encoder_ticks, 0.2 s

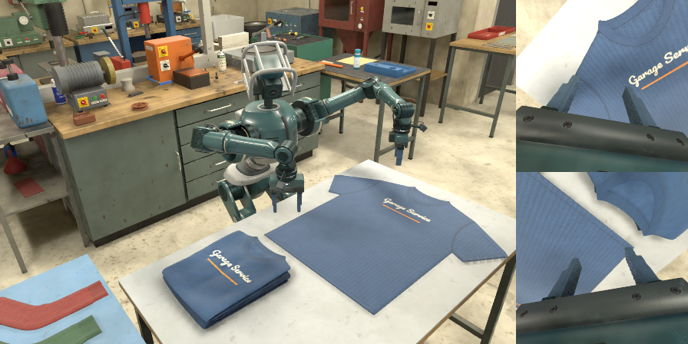R joints 131 46 -125 86 -63 88 70, 498 -303 962, 1 0 -100, -63 -77 0, 68. L joints 128 45 -124 85 -65 88 71, 504 298 948, 0 1 -100, 64 -77 0, 68. Torso joints 253. Base. Camera 1366 -1051 1724, -71 52 -48, 61 79 -4
3535,2571,622,3022,1331,3055,2843,68,3502,2565,640,3017,1313,3047,2861,68,253,0,0,2048

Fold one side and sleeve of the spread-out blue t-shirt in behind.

3502,2583,656,3024,1304,3061,2960,65,3496,2571,637,3022,1307,3039,2962,65,253,0,0,2048
